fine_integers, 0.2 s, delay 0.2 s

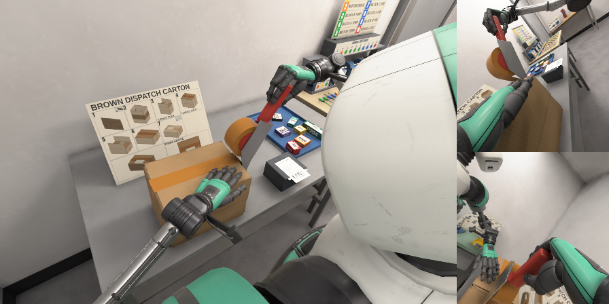R 443 -230 374, 5 70 -71, 8 71 70, 17, tips 15 28 124, 23 59 125, 7 60 126, -10 43 56, -22 41 51. L 357 -10 147, 18 -27 -95, -47 82 -32, 30, tips 55 -104 74, 27 -144 97, 4 -153 101, -18 -145 97, -39 -123 85. Base. Camera 48 226 692, 59 -46 -66, -56 -82 7
44264,-23038,37433,1404,28879,11819,1659,1504,2807,12410,2273,5940,12523,668,5992,12563,-974,4307,5560,-2233,4148,5057,35742,-1035,14735,-7730,28967,-4716,2979,5524,-10368,7429,2694,-14358,9679,436,-15336,10132,-1784,-14538,9726,-3945,-12298,8487,0,0,0

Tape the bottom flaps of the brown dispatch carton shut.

43637,-29681,41728,1365,29651,9850,113,2136,6470,10864,2055,4342,11906,547,4570,11777,-1006,4305,5604,-2208,4149,5053,35655,-841,14005,-7803,29220,-4125,1493,5490,-10348,7480,2721,-14069,10018,536,-14136,11332,-1793,-14447,9714,-3989,-12278,8529,1,5,-2
